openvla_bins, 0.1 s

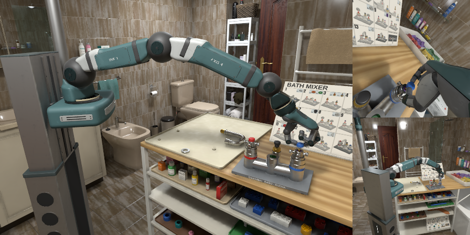R 404 96 771, 6 93 37, 94 8 -34, 8, tips 18 31 107, 18 62 108, 6 45 63. Base. Camera 1359, -4 -95 -31

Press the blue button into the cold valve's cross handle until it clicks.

128 131 130 128 128 128 0 128 128 128 128 128 128 128 128 128 128 128 128
